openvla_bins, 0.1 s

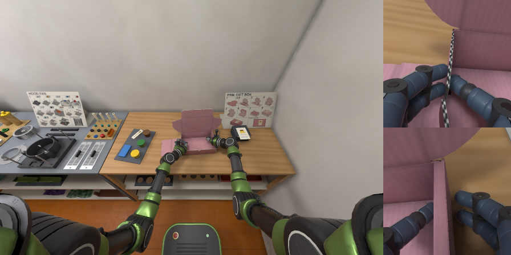R 163 77 1011, -8 -15 99, 100 -5 7, 17, tips 0 -18 145, 12 17 147, -12 17 147. L -80 107 964, -4 -38 93, 100 -4 2, 0, tips 0 9 145, 12 -6 147, -12 -7 146. Base. Head 0 48. Camera 838, 0 -67 -74

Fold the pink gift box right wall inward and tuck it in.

128 128 128 130 131 127 23 128 131 128 128 124 128 128 125 128 128 128 128 128 128 128 0 128 128 128 128 128 128 128 128 128 128 128 128 128 128
